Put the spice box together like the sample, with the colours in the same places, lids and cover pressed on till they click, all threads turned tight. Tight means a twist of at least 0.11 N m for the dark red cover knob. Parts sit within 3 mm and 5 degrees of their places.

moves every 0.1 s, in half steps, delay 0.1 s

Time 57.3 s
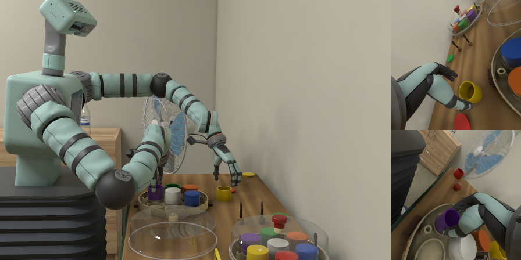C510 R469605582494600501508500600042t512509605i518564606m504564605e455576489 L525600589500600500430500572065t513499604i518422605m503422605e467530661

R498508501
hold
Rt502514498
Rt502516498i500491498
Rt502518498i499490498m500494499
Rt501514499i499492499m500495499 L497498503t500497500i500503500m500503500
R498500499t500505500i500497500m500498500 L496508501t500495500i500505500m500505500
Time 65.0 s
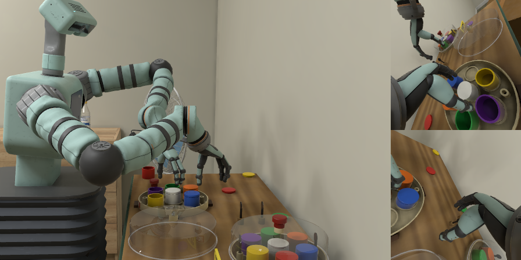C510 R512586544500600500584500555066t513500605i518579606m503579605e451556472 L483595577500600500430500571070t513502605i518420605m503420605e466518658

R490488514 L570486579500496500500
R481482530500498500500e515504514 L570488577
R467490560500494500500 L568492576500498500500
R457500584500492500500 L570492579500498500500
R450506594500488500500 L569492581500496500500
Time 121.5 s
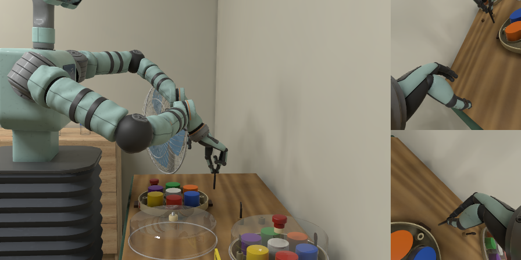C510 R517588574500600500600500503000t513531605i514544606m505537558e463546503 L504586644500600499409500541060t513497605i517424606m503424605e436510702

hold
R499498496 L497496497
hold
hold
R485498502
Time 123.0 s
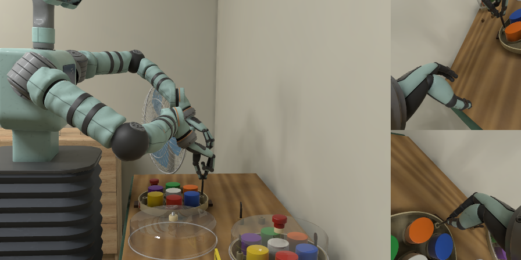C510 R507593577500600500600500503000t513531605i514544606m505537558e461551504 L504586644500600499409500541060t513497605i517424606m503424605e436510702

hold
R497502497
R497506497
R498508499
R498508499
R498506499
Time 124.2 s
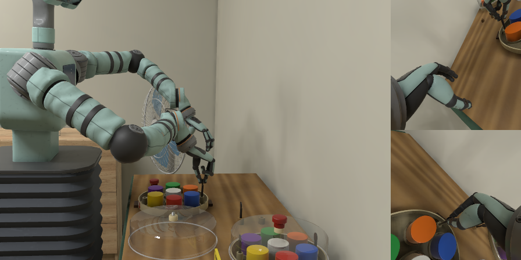C510 R507597577500600500600500503000t513531605i514544606m505537558e460553504 L504586644500600499409500541060t513497605i517424606m503424605e436510702

R494512500
R498512499
R499508498
R499506498
hold
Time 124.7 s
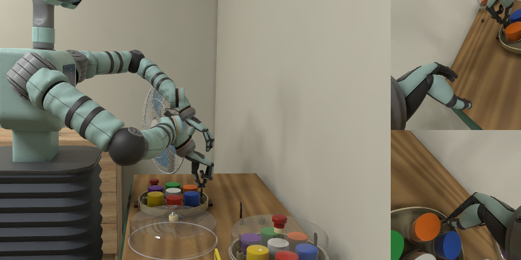C510 R507600577500600500600500503000t513531605i514543606m505537558e459555504 L504586644500600499409500541060t513497605i517424606m503424605e436510702

hold
R498500499t501504499i500498499 L499498498
Rt500501500i500499500
Rt500499500i500501500
Rt500499500i500502501
R497498497t500498500i500503501
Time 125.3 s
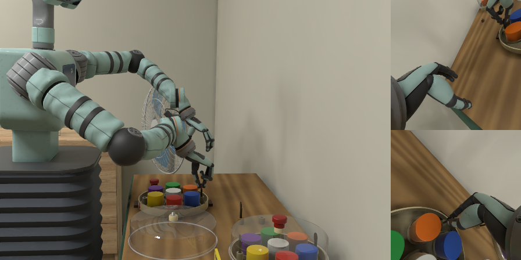C510 R507601577500600500600500503000t512529605i514543605m505537558e459555505 L504586644500600499409500541060t513497605i517424606m503424605e437510702

R497494497t500498500i499504501
R498488499t500495500i499507500m500500501
R498482499t501492499i499511499m500500503
R498478499t500495500i499509499e508486500
R501474496t500498500m500500503
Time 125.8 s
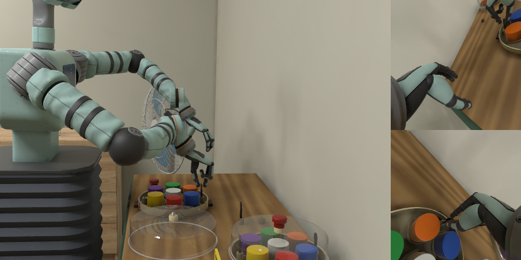C510 R506599577500600500600500503007t513523605i513551607m505536559e460553504 L504586644500600499409500541060t513497605i517424606m503424605e437510702

R511468482
R522468465m500500502
R538478438500496500500m500500501
R553486419500494500500
R559492410500494500500
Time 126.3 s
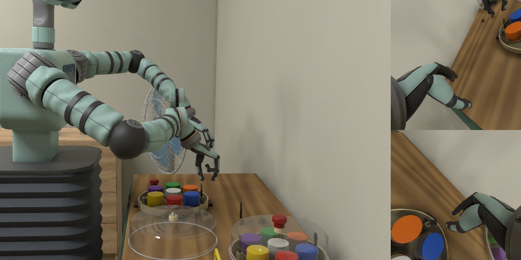C510 R514592567500600500600500505011t512523605i513556605m505536562e459547495 L504586644500600499409500541060t513497605i517424606m503424605e437510702

R560494408500492500500
R557500410500492500500
R556504416500494500500
R542512437500496500500
R525518459
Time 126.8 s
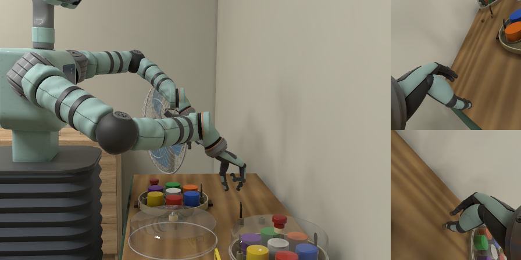C510 R530593543499600500599501512010t512523605i513556605m505536562e456542485 L504586644500600499409500541060t513497605i517424606m503424605e437510702

R512510480
hold
hold
hold
hold
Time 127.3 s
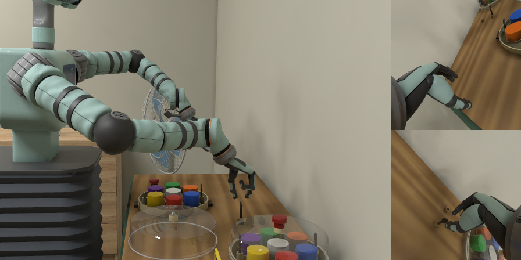C510 R533595539500600500599500512010t512523605i513556605m505536562e455543485 L504586644500600499409500541060t513497605i517424606m503424605e437510702

R498498499
R498504499500498500500t500507500i500495500
R498512501
R498518501i500494500
R498520501499498498500t500506500i500494500
R500518500t500506500i501494500
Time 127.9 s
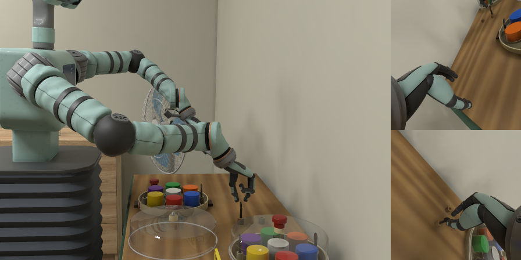C510 R533599539500600500599501513002t513529605i513551606m505536562e455545486 L504586644500600500409500541060t513497605i517424606m503424605e437510702

R498512499t500506500i501494500
R498506499t500505499i501494499
R498502499t501505498i501494498m500500499
Rm500500498
Rm500500497
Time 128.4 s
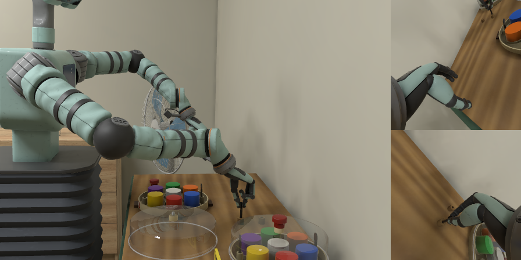C510 R533602539500600499599500514000t512533605i514546606m505537562e455546487 L504586644500600499409500541060t513497605i517424606m503424605e437510702

hold
Rm500500497
hold
hold
R498490501
R498476501
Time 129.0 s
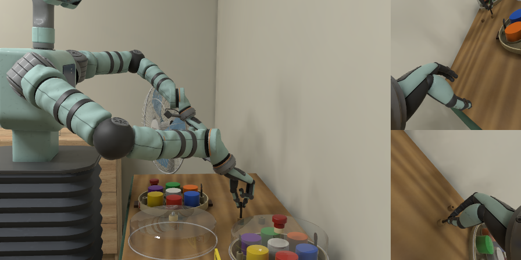C510 R533602539500600499599500514000t513533605i514546606m505537558e455546487 L504586644500600499409500541060t513497605i517424606m503424605e437510702

R491464502
R480456505e502476486
R460454516500502500500
R434460528
R418470534499504502500
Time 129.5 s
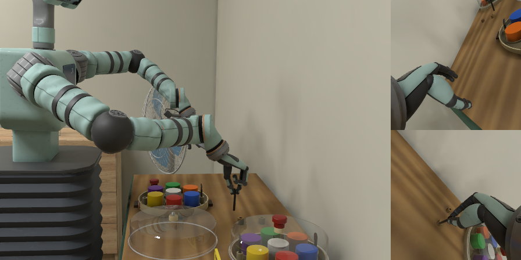C510 R524591543501600500599499513000t513533605i514546606m505537558e453541482 L504586644500600499409500541060t513497605i517424606m503424605e437510702

R412476536
R409482538502504501500
R409486540502506501500
R409486540499506502500
R407486539499504502500
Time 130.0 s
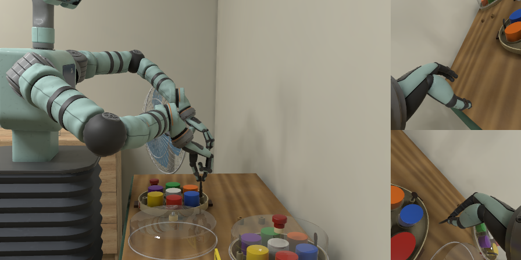C510 R502587552501600500600499508000t513533605i514546606m505537558e451543480 L504586644500600499409500541060t513497605i517424606m503424605e437510702

R407488539499504502500
R409488540499504502500e515514529
R409490538499504502500
R411494538499504502500
R425502534
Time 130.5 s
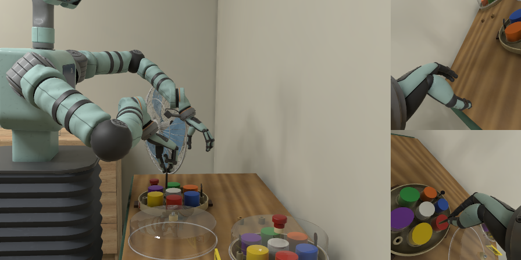C510 R475584564501600500600499504000t513533605i514546606m505537558e454549488 L504586644500600499409500541060t513497605i517424606m503424605e437510702

R446510523
R468512512499502502500
hold
R496498499500500500500
hold
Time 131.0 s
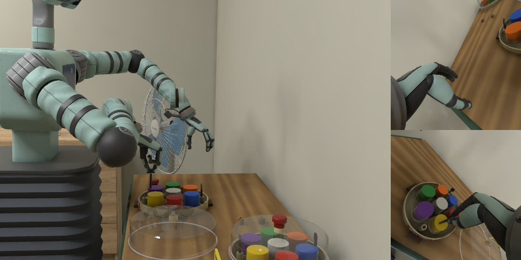C510 R468586567500600500600500503000t513533605i514546606m505537558e455552493 L504586644500600499409500541060t513497605i517424606m503424605e437510702

R498498499
R495500505
R487502511
R479506517
R476508520
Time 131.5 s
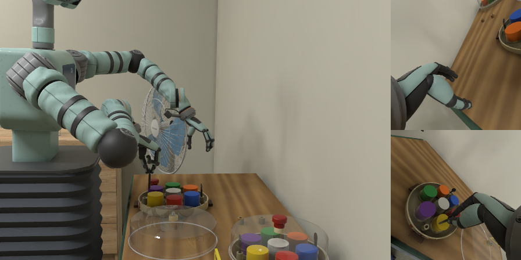C510 R466587569500600500600500503000t513533605i514546606m505537558e455553495 L504586644500600499409500541060t513497605i517424606m503424605e437510702

R481514516
R487522509
R493522502
R496516499
R499508498
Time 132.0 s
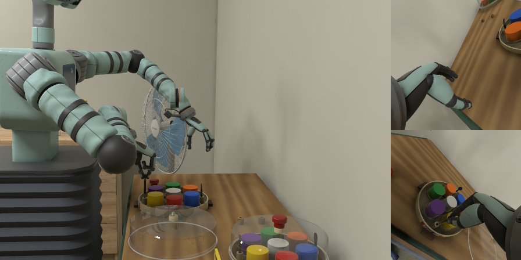C510 R463593572500600500600500503000t513533605i514546606m505537558e454558499 L504586644500600499409500541060t513497605i517424606m503424605e437510702

hold
R498498499
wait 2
R496502499
R496506499
R498506499
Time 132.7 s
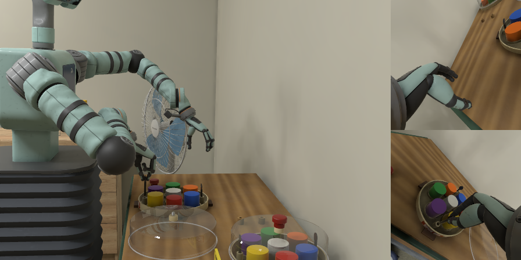C510 R463594572500600500600500503000t513533605i514546606m505537558e453559498 L504586644500600499409500541060t513497605i517424606m503424605e437510702

R498506499
R498506499
R498504499
hold
hold
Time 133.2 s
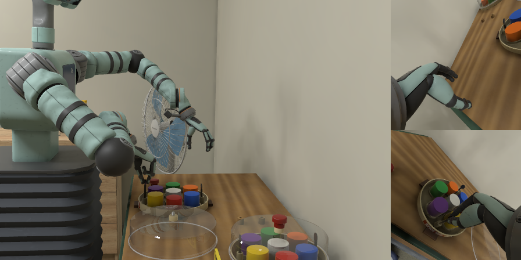C510 R463597572500600500600500503000t513533605i514546606m505537558e453560498 L504586644500600499409500541060t513497605i517424606m503424605e437510702

hold
R496504499
R496510499
R496512499
R498512499
